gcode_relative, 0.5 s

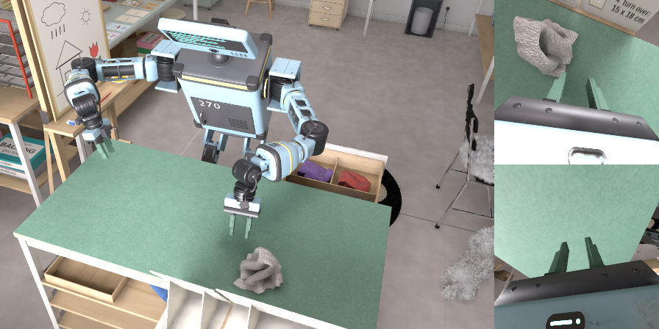R 474 -331 941, 0 27 -96, -100 2 1, 32. L 693 260 922, 34 2 -94, 5 -100 0, 39. Base. Camera 1673 529 2019, -76 -20 -63, -28 96 4

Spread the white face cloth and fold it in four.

T2 G91 G1 X27.8 Y0.0 Z-20.4 A4.8 B-3.4 C5.4 S36.4
M100 (base) 0.3 0.0 0.0
